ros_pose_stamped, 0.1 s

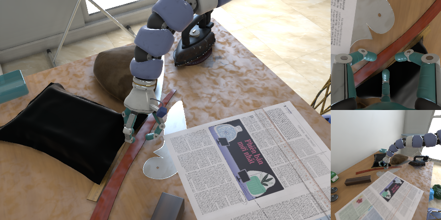R 876 -59 28, 36 30 -88, 90 -37 24, 45, tips 0 -31 133, 26 15 132, -26 15 132. Camera 1044 561 795, -27 -64 -72, -90 43 -5
pose: {position: {x: 0.8761, y: -0.0588, z: 0.0280}, orientation: {x: -0.791, y: -0.563, z: -0.239, w: 0.021}}
gripper: {position: 0.0449}
thumb: {thumb_x: 0.0000, thumb_y: -0.0307, thumb_z: 0.1328}
index: {index_x: 0.0263, index_y: 0.0153, index_z: 0.1322}
middle: {middle_x: -0.0262, middle_y: 0.0151, middle_z: 0.1322}

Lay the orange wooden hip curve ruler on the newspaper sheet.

pose: {position: {x: 0.8755, y: -0.0580, z: 0.0266}, orientation: {x: -0.792, y: -0.564, z: -0.234, w: 0.022}}
thumb: {thumb_x: 0.0000, thumb_y: -0.0302, thumb_z: 0.1330}
index: {index_x: 0.0264, index_y: 0.0155, index_z: 0.1321}
middle: {middle_x: -0.0263, middle_y: 0.0153, middle_z: 0.1322}
